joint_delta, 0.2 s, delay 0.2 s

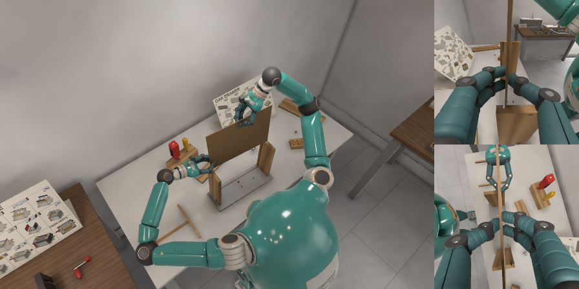R joints 128 64 -43 90 122 -102 83, 417 -86 525, 13 50 -86, 98 -17 6, 0, tips 0 -15 143, 12 -1 143, -12 -2 143. L joints 71 70 -33 112 143 -53 35, 429 52 336, -12 -96 -25, -99 13 -1, 0, tips 0 7 144, 12 -6 146, -12 -6 146. Torso joints 430. Base. Camera -147 450 1403, 48 -36 -80, -61 -79 -2

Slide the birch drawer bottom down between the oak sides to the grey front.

R502499500488498493491501t500530484i500473479m500471475 L511491495491496497504500t500463470i500532479m500532479
